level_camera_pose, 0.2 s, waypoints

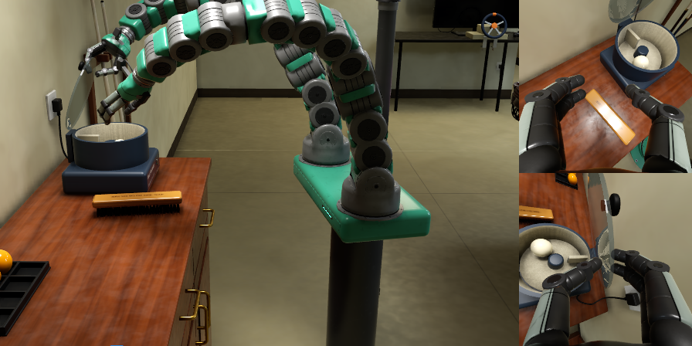R -502 363 1900, -48 56 -67, -84 -52 16, 11, tips 0 -13 142, 12 16 145, -12 15 145. L -369 414 1582, -57 71 43, 60 0 80, 58, tips 0 38 145, 12 -37 146, -12 -37 147. Camera 693, 0 34 94, 100 0 0
R375591725452556433416448516011t500500500i500500500m500500500 L408603646443571543560500580058t500500500i500500500m500500500

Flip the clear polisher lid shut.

R384596725453557433421439503000t500500501i500498500m500498500 L408603645443571542560500580058
